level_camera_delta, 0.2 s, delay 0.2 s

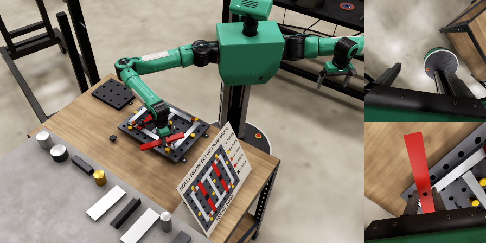R -131 1295 1070, -1 100 -1, -37 0 93, 30. L 667 1080 1209, 0 100 0, -100 0 -5, 110. Base. Camera 1411, -2 74 68, 100 3 0

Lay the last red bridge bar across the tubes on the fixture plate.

R536501576501461498470 L500500500500500500500 B500500500
